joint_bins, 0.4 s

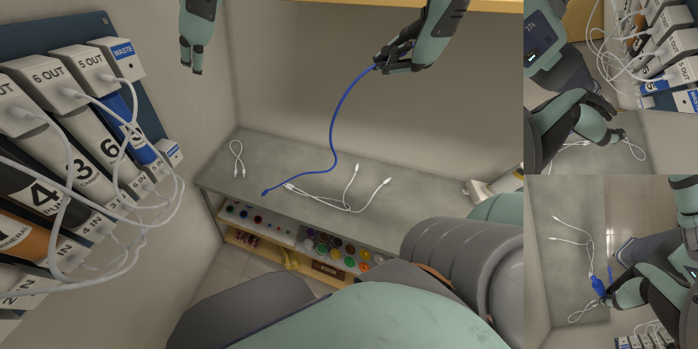R joints 123 104 -72 121 -107 131 4, 329 -329 1394, 82 -1 -57, -57 4 -82, 0, tips 13 34 105, 14 45 106, 6 38 52. L joints 140 19 -96 58 -107 132 3, 454 -38 1404, 78 12 -61, 61 -34 72, 25, tips 12 -20 104, 18 -58 105, 3 -59 106. Torso joints 364. Base. Head -20 48. Camera 83 -26 1492, 61 -23 -76, -34 -94 1

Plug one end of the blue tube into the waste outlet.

129 130 129 130 128 129 129 0 128 128 128 128 128 128 128 128 128 129 128 129 129 128 129 129 81 128 128 128 128 128 128 128 128 128 128 93 83 131 128 128
